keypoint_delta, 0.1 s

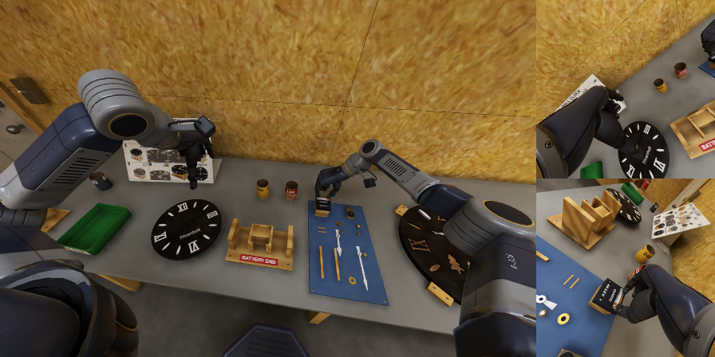R 221 545 456, 0 100 0, -99 0 11, 13, tips 15 27 125, 15 66 126, 6 44 74, -10 40 66, -22 39 60. L -168 307 349, 1 100 0, -14 0 -99, 72, tips 15 12 123, 15 -105 124, 6 -44 75, -10 -40 66, -21 -39 60. Base. Camera 635, 0 70 71, 100 0 0

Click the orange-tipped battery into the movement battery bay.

R501508500495499501504499500t500500500i500500500m500500500l500500500 L500500501501500504500501495t500500500i500500501m500500500r500500500l499500500 B500500500
